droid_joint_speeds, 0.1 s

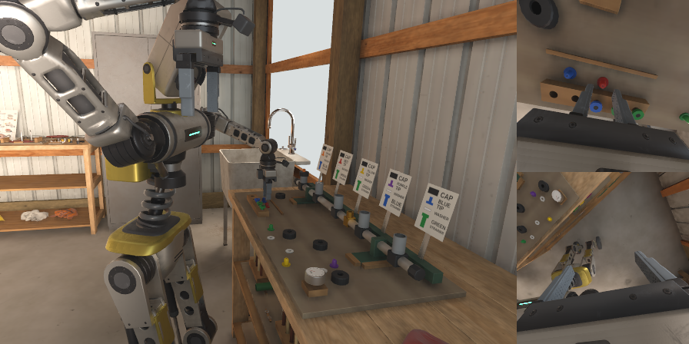R joints 17 136 17 109 -34 103 -154, 256 -312 467, 0 0 -100, 0 -100 0, 110. L joints 87 108 -109 121 79 -71 41, 244 459 68, 0 0 -100, 43 -90 0, 35. Torso joints 474. Base. Camera 482 -898 499, -19 95 -23, 98 21 2

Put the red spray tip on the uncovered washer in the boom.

[0.02, -0.01, -0.01, 0.01, 0.00, 0.01, 0.00, 0.00, -0.11, -0.14, -0.19, -0.14, -0.10, 0.30, 0.05, 0.68, 0.000, 0.000, 0.000, 0.00]
